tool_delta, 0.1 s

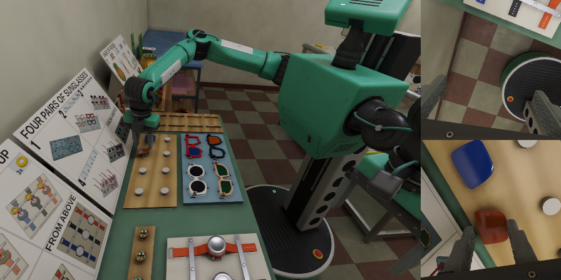R -190 489 649, -1 100 1, 99 1 -14, 41. L 292 301 215, 0 100 0, -30 0 95, 110. Base. Camera 524, 6 57 82, 99 -11 0

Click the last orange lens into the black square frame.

R493505500500500500471 L500500500500500500500 B500500500
